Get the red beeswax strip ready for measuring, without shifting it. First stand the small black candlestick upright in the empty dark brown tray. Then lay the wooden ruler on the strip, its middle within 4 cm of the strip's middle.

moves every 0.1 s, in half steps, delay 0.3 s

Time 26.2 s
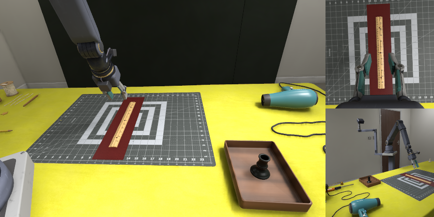C531 R454576400504586550600500492041e448461336

done
